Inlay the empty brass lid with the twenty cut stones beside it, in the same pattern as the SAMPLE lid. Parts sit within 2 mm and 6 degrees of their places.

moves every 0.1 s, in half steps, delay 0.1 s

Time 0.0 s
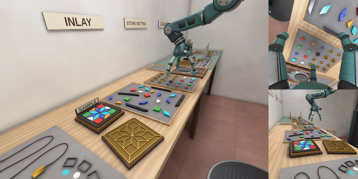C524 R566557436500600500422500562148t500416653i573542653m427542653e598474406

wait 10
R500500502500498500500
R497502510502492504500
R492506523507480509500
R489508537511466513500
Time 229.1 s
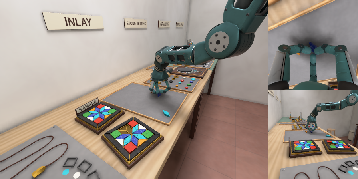C524 R532583417500600500509500400009t500485634i509505632m489506632e565508343

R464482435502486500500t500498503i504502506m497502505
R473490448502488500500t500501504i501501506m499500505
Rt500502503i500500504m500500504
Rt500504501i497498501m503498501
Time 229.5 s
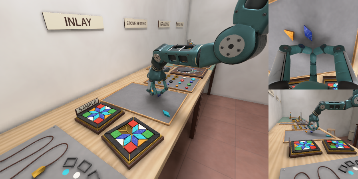C524 R526579407500600502517502402008t500486636i509505635m490506635e568510336

Rt500505500i496498500m504498500
R500500500500500500500t500496500i505503500m496502500
R500496500t500489501i511506500m490506500
R502490502t500484500i515509500m486508500
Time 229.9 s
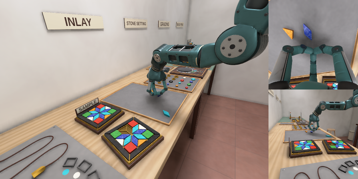C524 R526580406500600502518502402002t500490637i507504637m492505637e568510335

R507486515500504500500t500487500i512507500m488507500
R515488527498508500500
R520494540498510500500
R522502542498510500500
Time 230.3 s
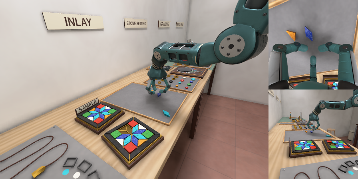C524 R528577409500600501515501401035t500474637i522512636m478513637e567510337

R520512538498508500500
R517522529498506500500
R507522515500504500500
R502516504
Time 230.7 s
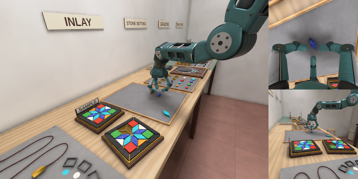C524 R532579417500600499509499400037t500473637i523513636m477513637e565509343

R500508500
R500502500
hold
hold
hold
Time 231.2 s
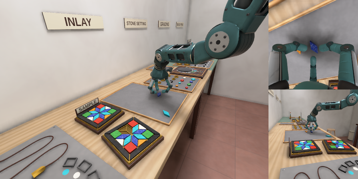C524 R532582417500600500509500400037t500473637i523513636m477513637e565508344

R500510500t500506500i497498500m503498500
R500520498t500507500i496498500m504497500
R500520498i496498500
R500512500t500504499i496498500m504497500
Rt500503500i496498500m504497500
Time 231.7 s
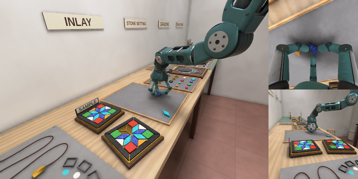C524 R532585417500600500509500400028t500479637i520511636m480511637e565508344

Rt500503500i496498500m504497500
Rt500503500i496498500m505497500
Rt500499500i499500500m502499500
Rt500501498i497498497m503498497
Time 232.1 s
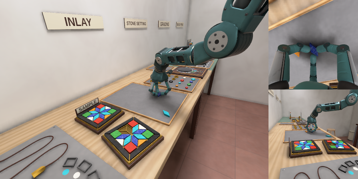C524 R532585417500600500509500400021t500482637i517510637m484509637e565508344

Rt500504497i493496495m506497495
R500502500t500506496i491495494m508495493
Rm508495494
Rt500504497i492495495m507496496
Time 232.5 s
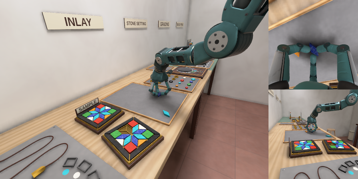C524 R532585417500600500509500400021t500482636i517510636m485509636e565508344

Rt500503498i494496496m505497497
hold
R500500500
R500496500
